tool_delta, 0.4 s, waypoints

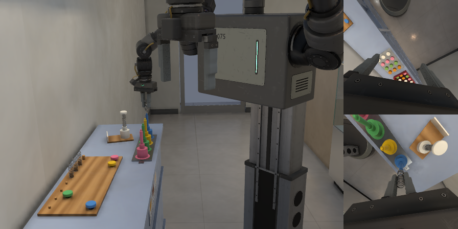R -144 474 1818, 0 100 0, -89 0 45, 19. L 24 132 694, 0 100 0, 66 0 -75, 110. Base. Camera 657, -1 28 96, 100 3 0

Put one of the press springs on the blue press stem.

R501502506500500500494 L499500501 B500500500
